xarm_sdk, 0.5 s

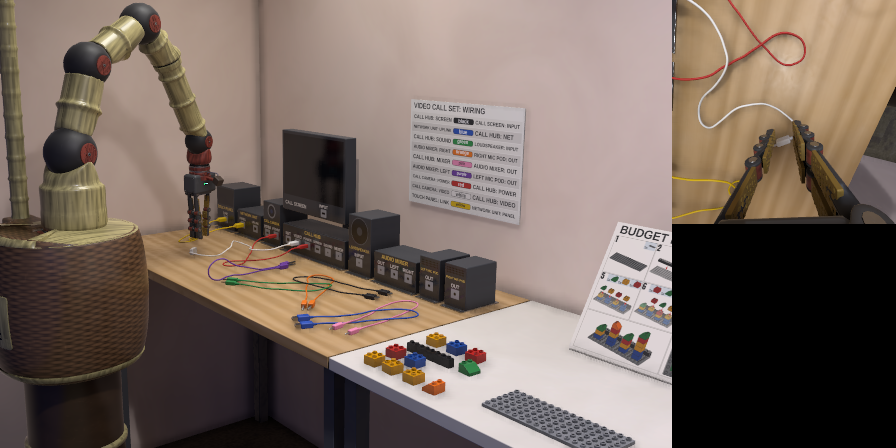R 525 185 882, 0 2 -100, -98 -22 -1, 28. Base. Camera -859 -1937 1451, 66 72 -21, 74 -68 0
arm.set_servo_cartesian([525.3, 185.0, 881.8, -179.5, 1.0, -77.5])
arm.set_gripper_position(181)
base.move(0.0, 0.0, 0.0)

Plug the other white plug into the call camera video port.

arm.set_servo_cartesian([507.5, 181.9, 866.7, -179.7, 0.9, -41.0])
arm.set_gripper_position(130)
base.move(0.1, 0.1, 0.0)
